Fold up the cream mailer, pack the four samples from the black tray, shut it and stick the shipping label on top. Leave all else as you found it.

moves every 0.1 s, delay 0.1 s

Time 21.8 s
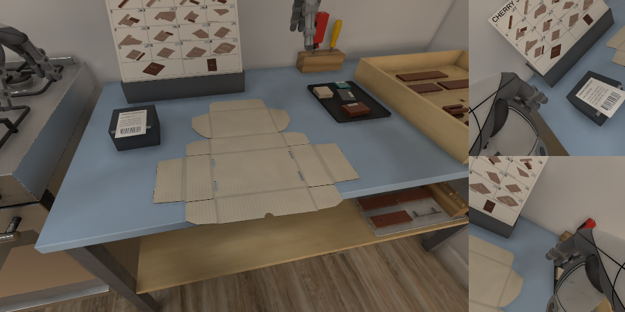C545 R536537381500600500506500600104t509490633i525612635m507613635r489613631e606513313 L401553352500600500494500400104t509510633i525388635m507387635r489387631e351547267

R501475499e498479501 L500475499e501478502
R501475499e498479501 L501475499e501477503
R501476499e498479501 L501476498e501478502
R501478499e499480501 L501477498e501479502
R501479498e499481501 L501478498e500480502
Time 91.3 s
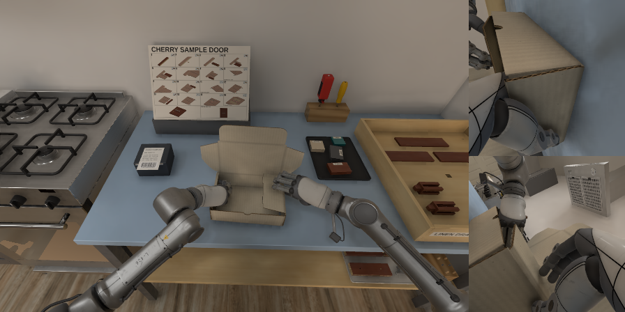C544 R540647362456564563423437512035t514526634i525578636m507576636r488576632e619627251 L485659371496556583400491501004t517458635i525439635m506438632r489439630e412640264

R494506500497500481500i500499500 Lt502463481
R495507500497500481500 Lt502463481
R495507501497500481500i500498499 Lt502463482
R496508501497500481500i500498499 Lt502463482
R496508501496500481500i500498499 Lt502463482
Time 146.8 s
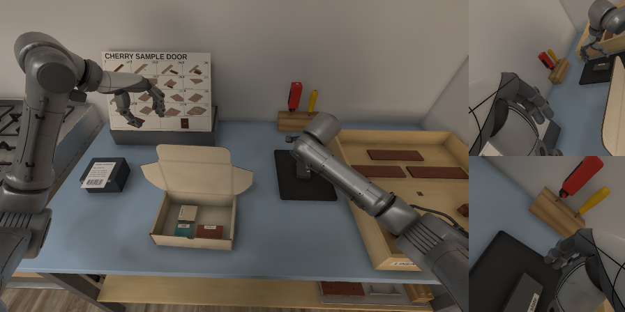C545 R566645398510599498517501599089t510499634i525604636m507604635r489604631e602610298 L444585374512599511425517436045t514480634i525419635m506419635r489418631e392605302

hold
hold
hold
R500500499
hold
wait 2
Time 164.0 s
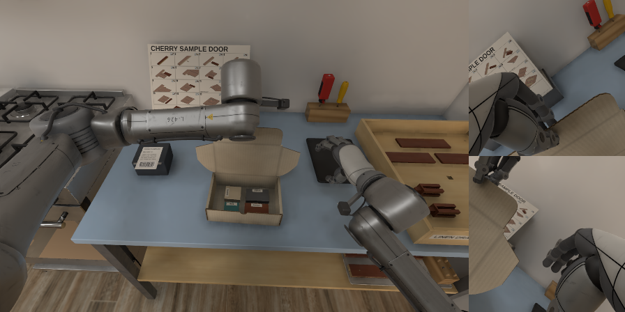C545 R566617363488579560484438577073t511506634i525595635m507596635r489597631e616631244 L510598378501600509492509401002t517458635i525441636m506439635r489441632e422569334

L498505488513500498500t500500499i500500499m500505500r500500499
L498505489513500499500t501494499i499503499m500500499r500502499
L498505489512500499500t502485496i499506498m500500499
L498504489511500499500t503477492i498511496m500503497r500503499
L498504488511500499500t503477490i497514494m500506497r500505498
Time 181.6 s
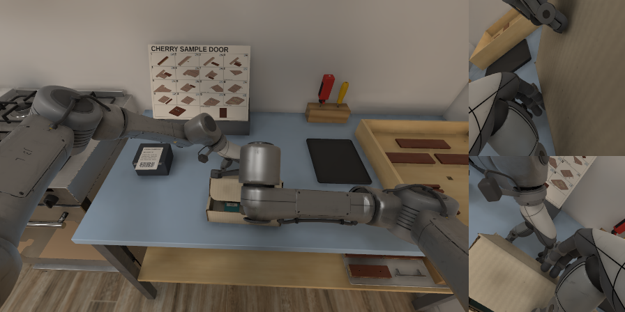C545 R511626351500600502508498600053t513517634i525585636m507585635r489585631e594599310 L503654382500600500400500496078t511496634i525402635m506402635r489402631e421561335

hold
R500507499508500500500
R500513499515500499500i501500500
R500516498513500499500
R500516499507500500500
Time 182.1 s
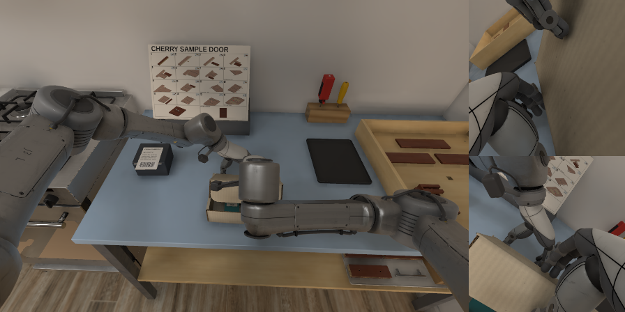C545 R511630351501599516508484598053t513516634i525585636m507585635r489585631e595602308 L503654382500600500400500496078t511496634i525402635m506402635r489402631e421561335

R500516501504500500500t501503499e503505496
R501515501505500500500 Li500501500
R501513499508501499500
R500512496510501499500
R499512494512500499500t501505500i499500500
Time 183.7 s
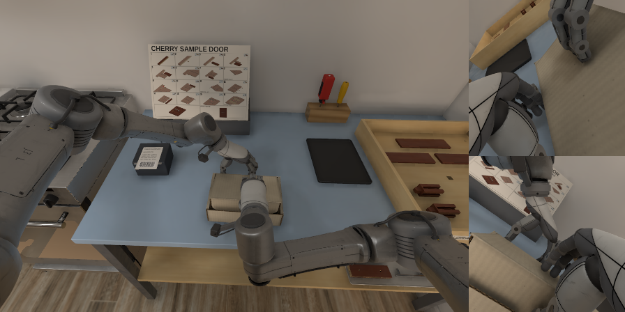C545 R512642349503592540508460591056t513517634i525589635m506589635r489589631e596609301 L504654382500600500400500496077t511496633i525401636m506402635r489402631e422561335

R502503494489500501500t498489500m501504500 Li501502500
R501506493489500501500t498488499
R501508494488500501500t498488499 Lt500499500i499501500
R500507496489500501500t500497499m500496500
R500505497490500501500t500501500i499499501e500496503 Li499499499
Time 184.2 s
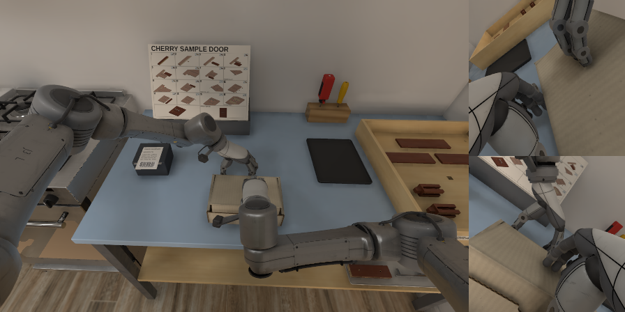C545 R512644346501598521508479597076t511504634i525596635m507598635r489595631e597610301 L503654382500600500400500496077t511496634i526403636m506402635r489402631e421561335

R500505497491500501500t500503500m499494500 Li499499500
R500504498492500501500m499494500
R500506498m499493500
R500506499
hold
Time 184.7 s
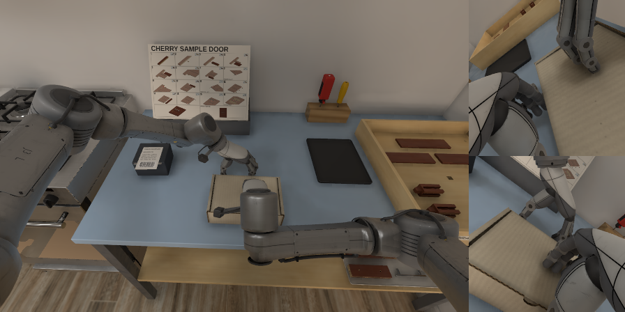C545 R512647345500600510508490599072t511507633i524595636m506596635r489595631e597609301 L503654382500600500400500496077t511496634i525402636m506402635r489402631e421561335

Ri501500499
hold
Rm500494501
R500505498m501494501
Lt500502500i499498500m500506499r500501500
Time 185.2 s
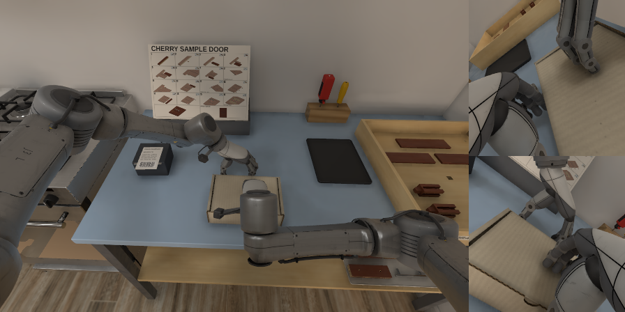C545 R512647345500599511508489599072t511507633i525594635m506595634r489595631e597609301 L504654382500600500400500496077t511496634i525402636m506402635r489402631e422561335

Lt499506500i497493500m499524490r499518497
Rm500494502 Lt498511500i494489500m499545467r499541480
Rm500494502 Lt498512499i493489498m500542452r500551455
Lr501535445
R500505498497500500500 Li497497499r502514461
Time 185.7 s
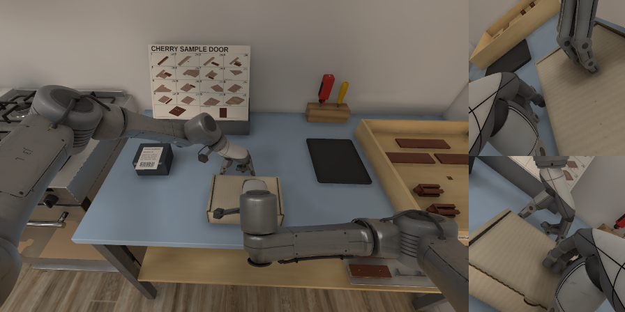C544 R512647345501599511508489599072t511507633i525594635m506595635r489595631e597609302 L503654382500600500400500496071t509508634i518390635m506450595r488451600e421561335

Rm501494501 Lm501502492
Lt500501500m501500494r501500496
Rm500493501
R500503498t500503501i500496501m500495501r500498500 L500496500t500496501i500502501
R500492498t501506500i500493500m500494500r500495500 L500483502t501492501i500505501
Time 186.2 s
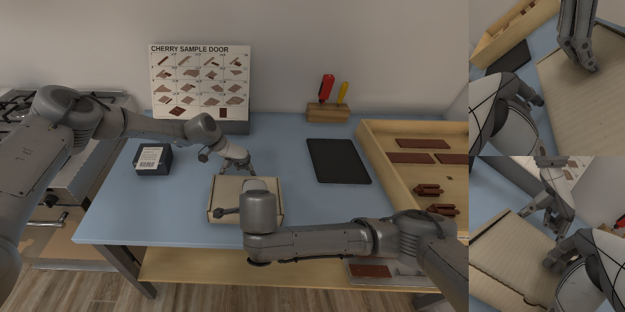C545 R512647345501599511508489599072t511507634i525594635m507595635r489595631e597609302 L503654382500600500400500496074t509510633i516388634m507453580r490457572e421561335

R501478499498499501500t501509500i500490500m500491500r500491500 L498469504500499500500t501490501i500508501
R505469501498495500500t502511500i500489500m500491500r500490500e510481510 L484460504501494497500t501492500i500509500
R510470503498489500500t502511500i500493500m500490500r500489500e520474509 L467457504502488493500i500510500
R513481505497485500500i500495500m500495500r500495500e529474502 L452461504502482490500i500510500
R515491506497482499500t500502500i500496500m500495500r500495500 L444468503502479489500t500498498i500510500
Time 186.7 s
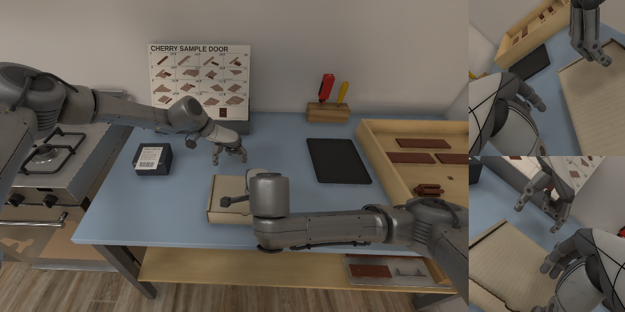C545 R515635346500600507497493600045t514521634i525581635m507582636r489582631e600602304 L495636384506600503402507484055t511498635i516401635m507453580r490457572e411550333

R516496507497481499500t500502500m500497500r500497500 L443476500503477489500t501494499i500511500
R518498507497481500500t500507499i499496499m500496499 L444483497504475490500t501491500i500511500
R518498507497481500500t500499500i500499500m500499500r500499500 L449492492506474492500t502490500i500511500
R518497506497481500500t500501500i500499500m500499500 L454499487507474494500t502489500i500505500
R518497507497481500500t500498501i500501501 L456505484507474495500t502489500i500504500
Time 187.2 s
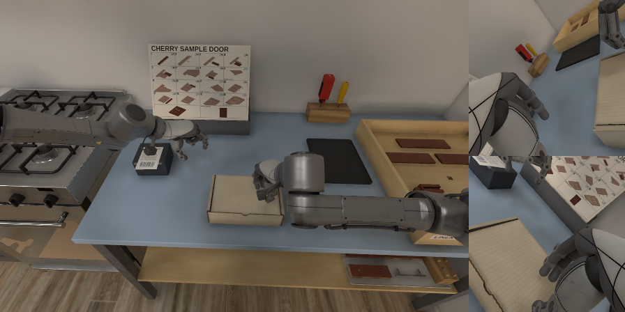C545 R523634350500600501463499593036t514525634i525577635m507578635r489579631e618590301 L467626384519597517421526445037t512488634i516418635m507453580r490457572e380546314

R518498507497481500500 L458507484507474496500t500498500i501504499e473506469
R517498507497481500500 L459507485507473496500t500488499i502518497m500500498r500500497e477506473
R517497507497481500500 L459507485507473495500t500502500i500499500m499500500r500500499e480509475
R518498507497481499500 L459507484507474495500t500499500i499495501e483512476
R517498507497481499500 L459507484508474496500t500501501r500500501e487511480
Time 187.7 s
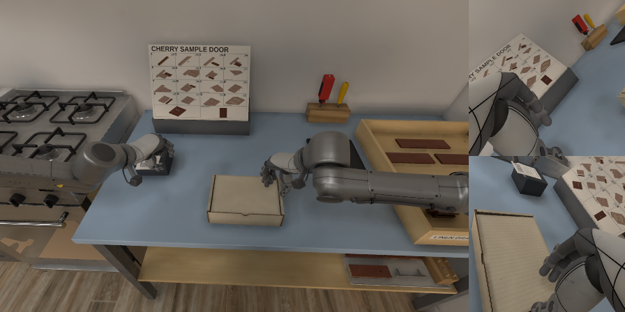C545 R532633354502600496433504574037t514524634i525577636m507577635r489579631e628576299 L444629377514591538458540419023t514479634i517426635m507453579r490457570e364549296

R517498507497481499500 L459507484508473496500m500500501
R517497507497481499500 L462507485507474496500
R517497507496481499500 L470506488505479497500
R517497506496482500500 L479505492504486499500
R513498504497486500500 L489503496502492500500
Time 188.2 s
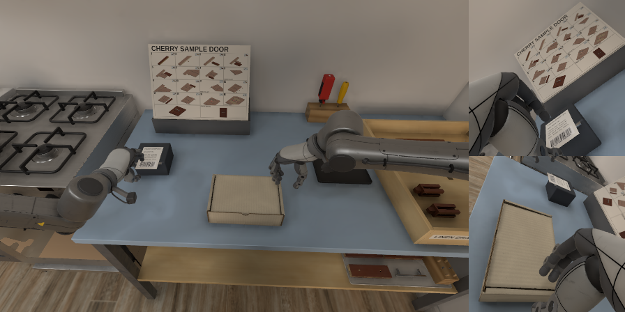C544 R542632358506599491410509543037t514524634i525577636m507577635r489579631e631559301 L424632370500585553499553415026t514478634i516420636m506453580r490457571e359555286

R509498502498490500500e495492506
R505499501499494499500e496494505
hold
R500500498500500500500
hold
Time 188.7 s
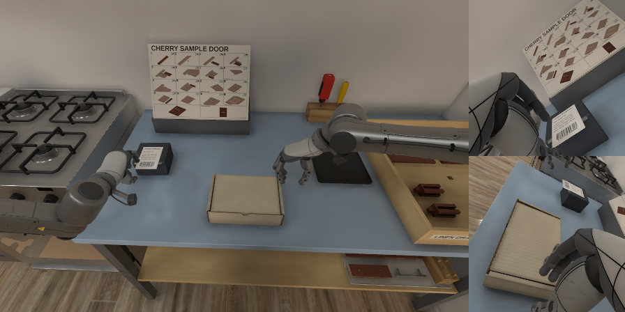C545 R545632359507599490406511533037t514524634i525577636m507577635r489579631e629556302 L422632370499585553502553415026t514478634i516420636m506453580r490457571e358556286

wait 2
L502499499
R501499498
hold
L501499499
hold
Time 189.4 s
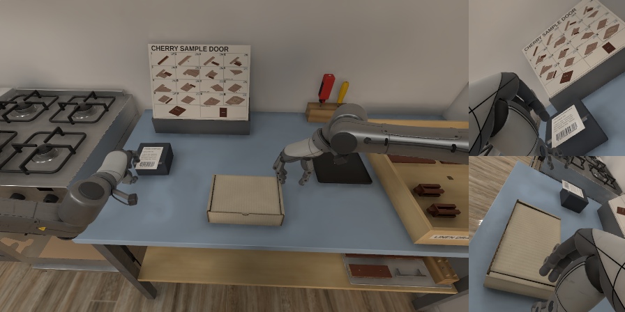C545 R545632359507599490406510534037t514524634i525577636m507577635r489579631e630556302 L423632370499585553501553415026t514478634i516420636m506453580r490457571e359556286

hold
L501505506
L501512512e507509511
L501517517e508511513
L501518519e510512515
R501500499 L501519520
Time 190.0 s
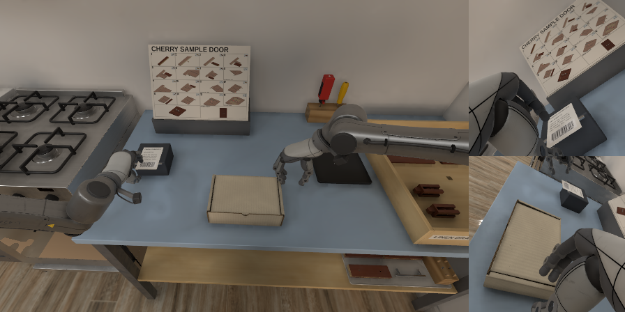C544 R545632359507599490406510534037t514524634i525577636m507577635r489579631e630557302 L423638375499585553501553415026t514478634i516420636m506453580r490457571e361559290

L501517521
L500512523
L500506524
L501502519e509505511
L501500512e507501509
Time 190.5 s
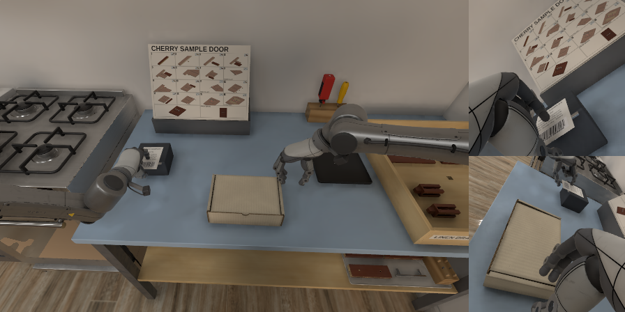C545 R545632359507599490406510534037t514524634i525577636m507577635r489579631e630557302 L423646387499585553501553415026t514478634i516420636m506453580r490457571e366566296

L501498505
hold
L500499499
hold
Lt501497500i500502500
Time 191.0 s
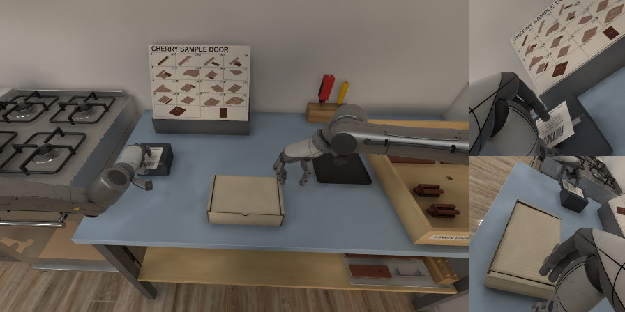C545 R545632359507599490406510534037t514524634i525577636m507577635r489579631e630557302 L423646391499585553501553415026t514478634i516420636m506453580r490457571e367566298

L500498497t501494500i500505500
L500496496t501494500i500505500
L500496496t501494500i500505500
L500496497t501495500i500505500
L500496497t501495500i500505500
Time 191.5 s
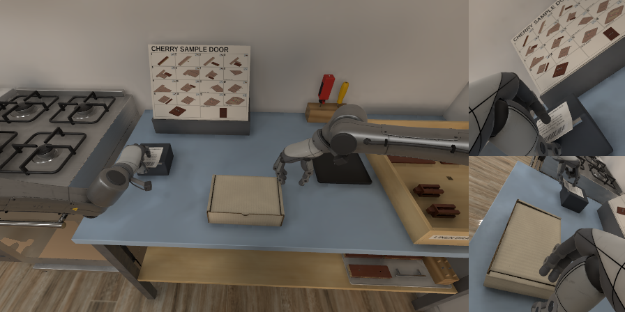C545 R545632359507599490406510534037t514524634i525577636m507577635r489579631e630557302 L423645390499585553501553415016t515471634i517425636m506453580r490457571e367565298

L500496497t501496500i500506500
L500497497t501496500i500506500
L500497498t501496500i500506500
L500496498t501495500i500506500
L500496497t501495500i501506500
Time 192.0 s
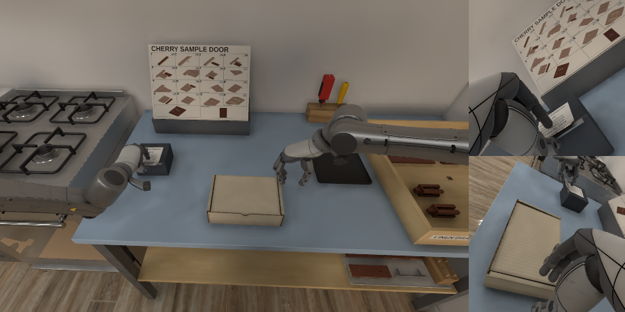C545 R545632359507599490406510534037t514524634i525577636m507577635r489579631e630557302 L423644389499585553501553415004t516464634i517434636m506453580r490457571e366564297

L500496497t501495500i501506500
L500497498t501495500i501506500
L500497499t501495500i500506500
L500498498t501495500i500505499
Lt500499500
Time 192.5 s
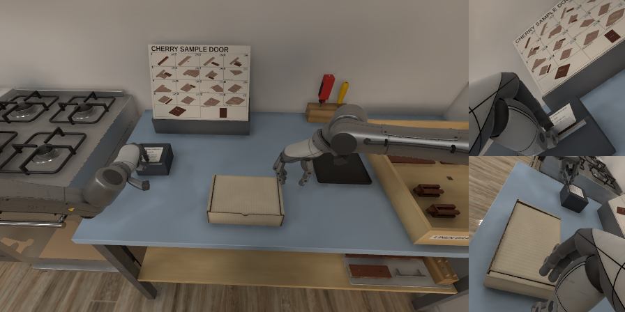C545 R545632359507599490406510534037t514524634i525577636m507577635r489579631e630557302 L422643388499585553501553415000t517458635i518442636m506453580r490457571e366564296

L500499498t500495498i501507498m500500499r500500499
Lt501491496i502511496m500500496r500500497
L500498499t501488495i502513495
L500496500t501489496m500500497r500500497
L500493501t501489496m500500497r500500497
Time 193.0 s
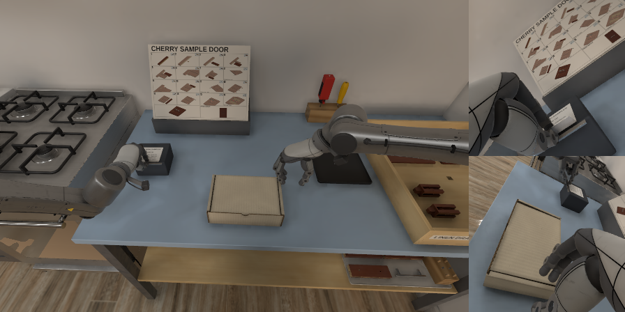C545 R545632359507599490406510534037t514524634i525577636m507577635r489579631e630557302 L422642388499585553501553415000t517457634i518443636m506453577r490457568e365564296

L500490503t501490497m500500497r500500497
L500487505t501490497i502511496m500500497r500500497
L500484508t501490497m500500497r500499497e502490505
L500482510t501490497m500500497r500499497
L500480511t501491497m500500497
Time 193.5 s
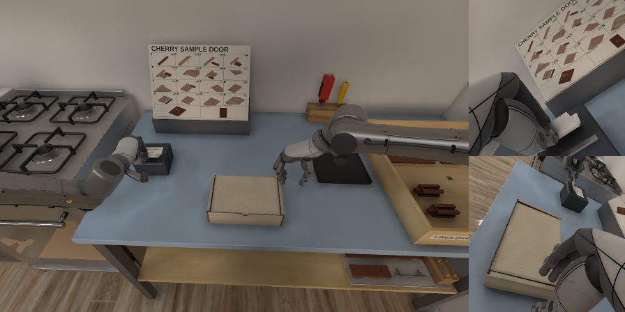C545 R545632359507599490406510534037t514524634i525577636m507577635r489579631e630557302 L422636391499585553502553415000t518456634i518444636m507453572r490456563e365560297

L500479511t501491497m500500497r499499498
L501478510
L501478508t501491497m500499498r500499499
L500475505t501491497r500498499e500485501
L502473501501500500500e500483501
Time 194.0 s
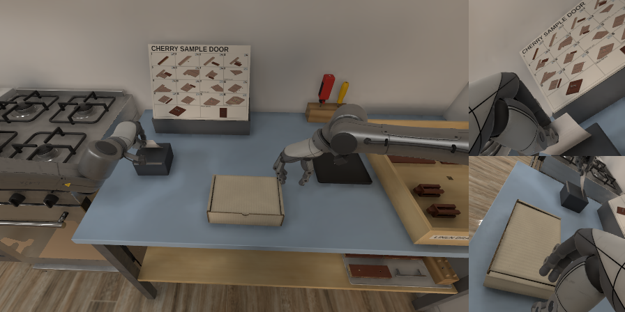C545 R545632359507599490406510534037t514524634i525577636m507577635r489579631e630557302 L422624397499585553502553415000t518456634i518444636m507452568r489454561e365553297

L513479494502501500500
L526487488503501500500
L538490482504501500500
L547490478505501500500e514510518
L550491476505501500500e518511522
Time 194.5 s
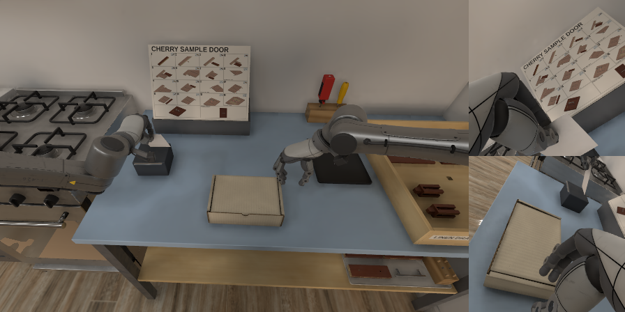C545 R545632359507599490406510534037t514524634i525577636m507577635r489579631e630557302 L434617392500582557500557418000t518456634i518444636m507452568r489453560e366552299

L552493476505501500500e521515524
L552496476505501500500e525523525
L551498476505501500500e529525526
L550500475505501500500e533527526
L551500475506501500500e537528526
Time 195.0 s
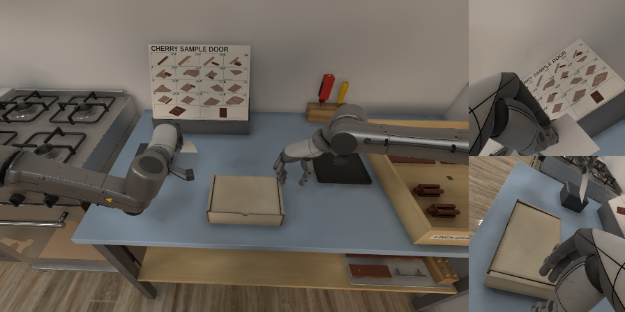C545 R545632359507599490406510534037t514524634i525577636m507577635r489579631e630557302 L461614380501577564499564423000t518456634i518444635m507452568r489453560e378560311

L551501476506501500500e542529525
L552502476505501500500e546529523
L551503476505501499500e548529520
L550504475505501500500e551528517
L550505475506501500500e553529513
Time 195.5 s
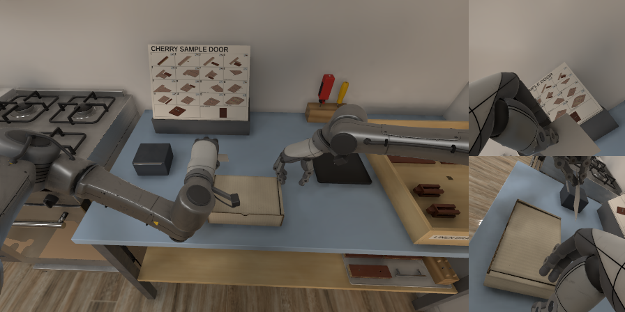C545 R545632359507599490406510534037t514524634i525577636m507577635r489579631e629556302 L488615368503570571498572430000t518456634i518444635m507452568r489453560e400576324

L549505477506501500500e550533506
L539505481504501500500e537534497
L526504486502501500500e523529493
L512501493e510515495
hold
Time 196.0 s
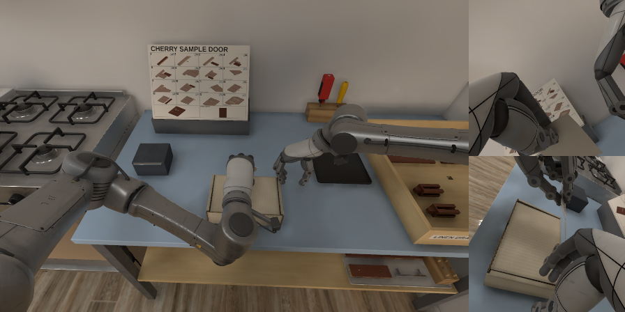C545 R545632359507599490406510534037t514524634i525577636m507577635r489579631e629556302 L509617359503565576497576436000t518456634i518444635m507452568r489453560e423593325

L499499499
hold
hold
hold
L498500499
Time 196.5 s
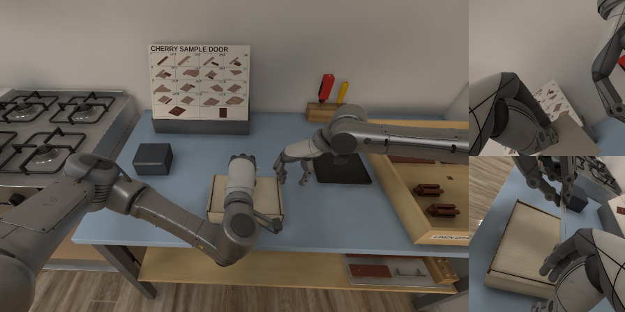C545 R545632359507599490406510534037t514524634i525577636m507577635r489579631e629557302 L509618359503565576497576436000t518456634i518444635m507452568r489453560e423594325

L497500499
hold
hold
hold
R493500502500498499500 L499509499498499499500e497512493
R487500505499495498500 L498518499496498499500e495523486
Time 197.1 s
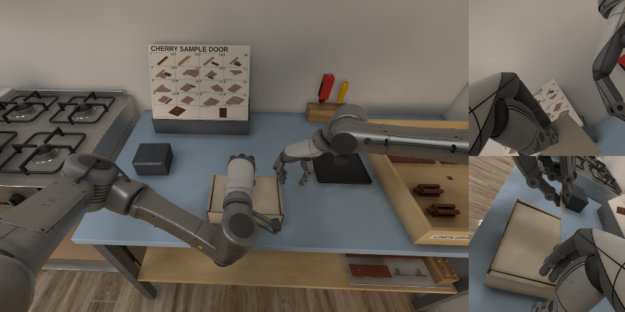C545 R545632359507599490406510534037t514524634i525577636m507577635r489579631e629557302 L509618359504565576497576435000t518456634i518444635m507452568r489453560e422594325

R482501507499492497500 L498520499497499499500e495526483
R480501508499491497500 L498517499e495523484
R480501508499491497500 L498514496t501491497i502512495e497518487
R480500508499492497500 L499512491501500500500e498517486
R480500508498492497500 L499510489502500500500e498519484
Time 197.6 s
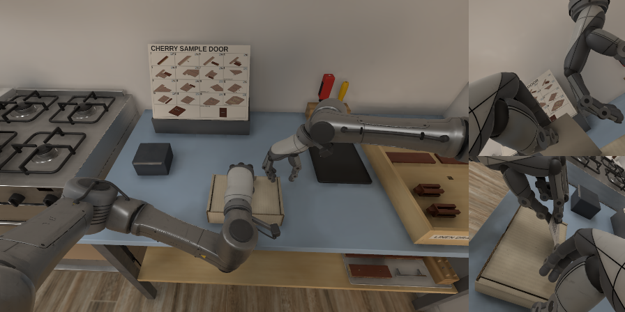C545 R536633363513599489403515521037t514524634i525577636m507577635r489579631e620558310 L508627358503568574499574432000t518456634i518444635m507452568r489453560e421605317

R480502507498491497500 L499512488503501500500e498518485
R478504507499492497500 L499514488503501500500e498518485
R476507505500493498500 L499515488503500500500e498519482
R476510501500496499500 L499515490502500500500e498515485
R478512498 L499514492502501500500
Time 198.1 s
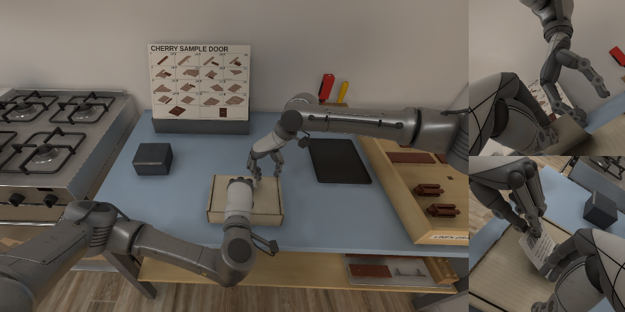C545 R524636367520597489402520505037t514524634i525577636m507577635r489579631e603561320 L508635352503564577498577436000t518456634i518444635m507452568r489453560e420617307

R482512497 L499513494502501500500
R486511497 L500512495502500500500
R491511496 L500508497
R495511496 L500505498
R498509496
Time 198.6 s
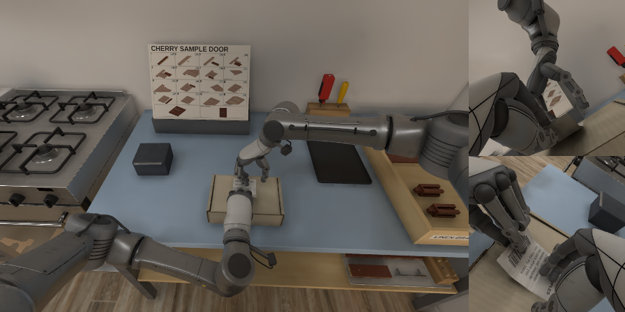C545 R517643366520597489402521504037t514524634i525577636m507577635r489579631e598565322 L508641350504562578498579438000t518456634i518444635m507452568r489453560e420620304

R499507498 L500501499
Ri500502500m500502501
hold
Ri501504501m500505502
Ri501505501
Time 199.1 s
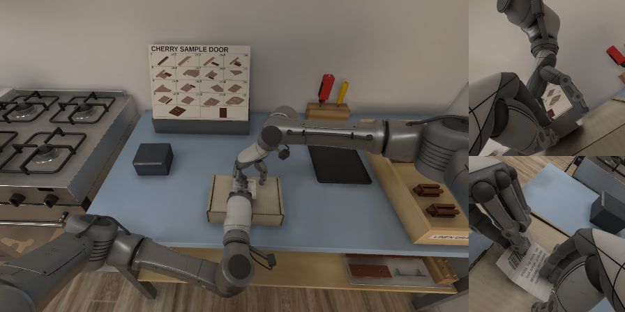C544 R516644366519598489402520505034t514524634i524575635m506574634r489578631e598566322 L508642350504562578498578438000t517456634i518444635m507452568r489453560e420620304

Rm500506502 L500498500t501493498i502509497
R502506498i501506501m500507503r500501501 L500495502494500501500t500498499i500503499
R502507498 L500493505487500501500t500501500i500499500e497493507
Ri501507501m500508503 L500494506483500501500e497491508
Rm500509503 L500496506482500501500i500499500e498493506
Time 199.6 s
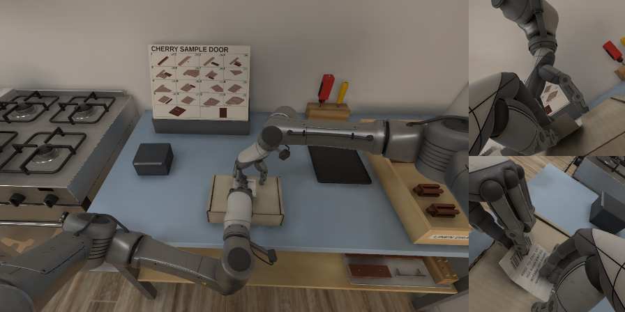C544 R516644366518598490402519505035t514524634i525575635m507575634r489578631e598566322 L508641352503571570497570429000t517458634i518444635m507452568r489453560e419618307

Ri500508501 L500498505481500501500t500501500i500498500e499494505
Rm500510503 L501499503481500501500t499503500i499497500e500494506
Ri500507501r500502501 L501498502481500501500t499507500i499492500m500500502r500501503
Rm500511504 L501498500482500501500t498512499i498489500m500503505r500503506
Rm500512504 L500499497484500501500t498513499i499490500m500501507r500503507
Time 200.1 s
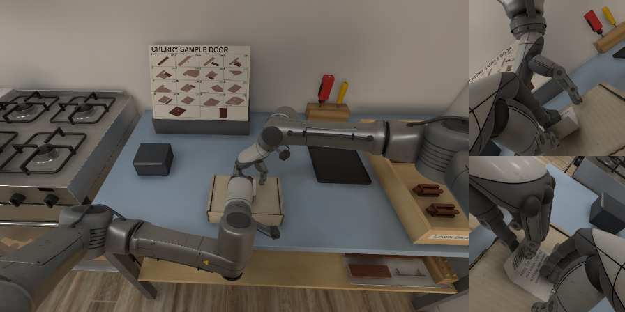C544 R516644366518598490402519505036t514524634i525577635m507575634r489578631e598566322 L508641353502590545496545411000t517461634i517440635m507452569r489453561e419616309

L500499494487500500500t498511499i499493500m500500504r500502507
R501508498m500512503 L499498490491500500500t499509499m500500502r500501505
Rm499512504 L499497487495500500500t499508500m500500502e501499501
L499495484r500500502
Ri500503501 L499495486499500500500t500500501m500500502
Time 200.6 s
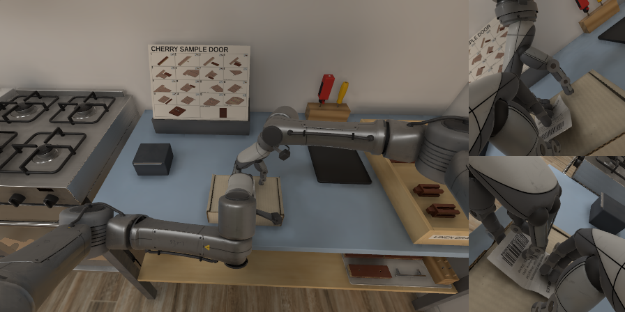C544 R516644366518598490402519505039t514524634i525580636m507577635r489579632e598566322 L508641348502597525496525403016t515474633i516430635m507453576r489457570e420615309

Ri501502501m499512504 L499498492t501494501m500500502
Rm500512504 Lm500500502
Ri501501501r500499499 Lm500500502
Ri501501500 Lm500500502
Ri501501500 L500500500m500499502
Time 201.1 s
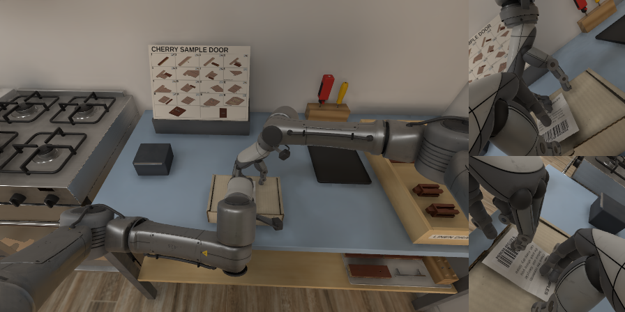C544 R515644366518598490402518505038t514524634i525580636m506577635r489579631e598566323 L508641345502597524496524403012t515470634i516429635m507454578r489457571e420616309

Ri501500500
L501500500
Ri500499500
Rm500513505 L501500501
hold
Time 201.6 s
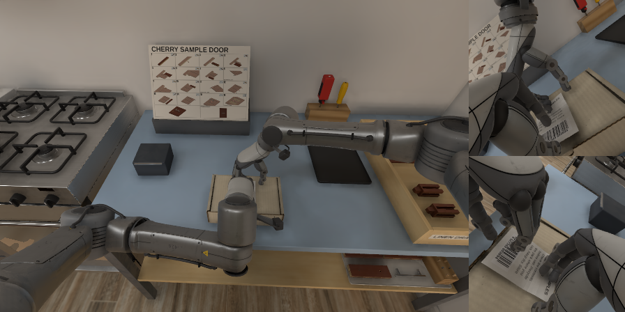C544 R515644366518598490402518505038t514524634i526579636m506577635r489578631e598566323 L509641345502597524496524403012t515469634i516429635m507453580r489457571e420616309

Ri499499500 L500500500
hold
Ri499499500 L494498499503502500500
Rm500514505 L484495498507506499500
L475494498509509498500
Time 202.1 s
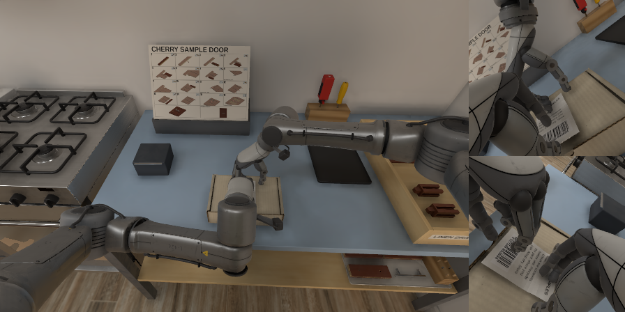C544 R515644366518598490402518505038t514524634i525578636m507577635r489578631e598566322 L508640345502597525495526403012t515469634i516429635m507453580r489457571e419616308

Rm499514505 L470494498511511497500e449484490
Rm499515505 L469496501512511497500e446480487
L469500505513511497500e447479482
L469503508513512497500e449478477
L469504509512512496500e451476476
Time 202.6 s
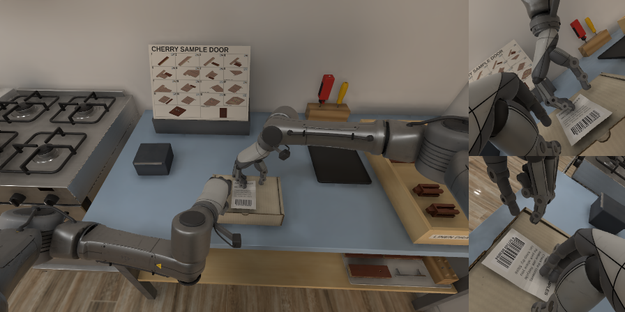C544 R515644366518598490402519505037t514524634i524578636m506577635r489578631e599566323 L492638347514588546477548415012t515469634i516429635m507453580r489457571e389605299

R503507492m500516505 L474507507510510497500e463481478
R504505482 L483512505507506498500e479491484
R503504472 L493513502503503499500
R503505469 L499509500
R502505469m502513504 L500505499
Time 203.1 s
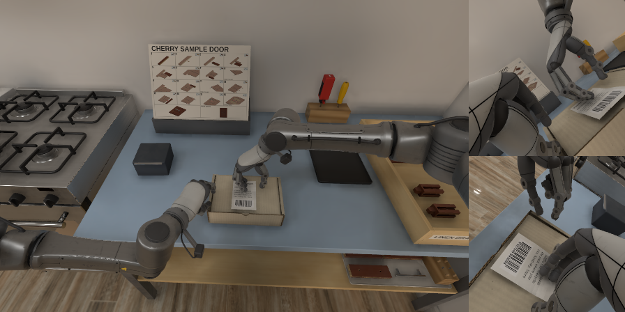C545 R516643361518598490402519505039t514524634i524578636m505580636r489578631e602565320 L483642349523581554469559425012t515469634i516429635m507453580r489457571e378601291

R501506471m502510503
R503507477e505501497 Lt499504501
R509507485m503508502e506499497 Lt499506502
R515506492m503506502 Lt499507502
R519506496m503503502 Lt499508502
